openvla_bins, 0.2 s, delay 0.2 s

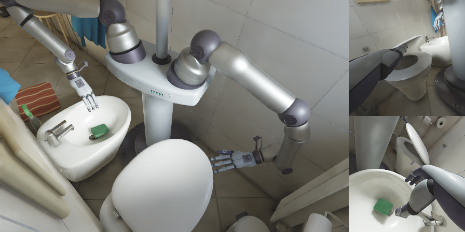R -459 -78 1107, -7 63 77, 67 60 -43, 84, tips 16 1 137, 27 102 138, 6 102 138, -16 102 134. L 239 232 997, -55 42 72, 81 6 59, 34, tips 61 -114 82, 34 -161 103, 6 -170 111, -22 -160 106. Camera 1380, 6 -62 -78

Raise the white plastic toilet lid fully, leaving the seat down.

128 128 128 128 128 128 203 128 128 128 128 128 128 128 128 128 128 128 128 120 117 102 128 127 125 90 128 128 128 128 129 128 128 128 128 128 128 128
